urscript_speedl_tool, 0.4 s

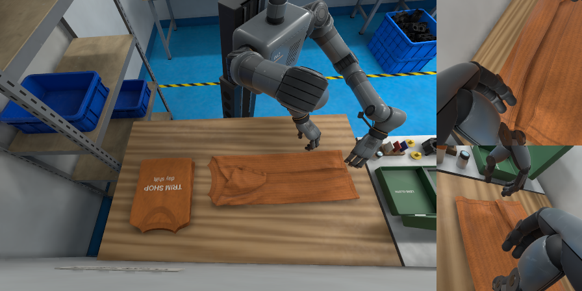R 342 820 461, -1 100 1, 70 1 -71, 36, tips 17 20 124, 26 73 124, 6 73 124, -15 73 121. L 538 859 384, 0 100 -1, 59 1 80, 35, tips 16 -21 123, 26 -73 124, 6 -73 124, -15 -73 121. Base. Camera 957, -7 87 48, 100 8 0

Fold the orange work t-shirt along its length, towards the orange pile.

speedl(in_tool([0.000, 0.000, 0.000, 0.00, 0.00, 0.00]), a=5) # right
rq_move(159) # right
set_thumb([0.000, 0.000, 0.000]) # right
set_index([0.000, 0.000, 0.000]) # right
set_middle([0.000, 0.000, 0.000]) # right
set_ring([0.000, 0.000, 0.000]) # right
speedl(in_tool([0.036, 0.042, 0.032, 0.00, 0.01, 0.64]), a=5) # left
rq_move(160) # left
set_thumb([0.000, 0.000, 0.000]) # left
set_index([0.000, 0.000, 0.000]) # left
set_middle([0.000, 0.000, 0.000]) # left
set_ring([0.000, 0.000, 0.000]) # left
set_base([0.000, 0.000, 0.000])
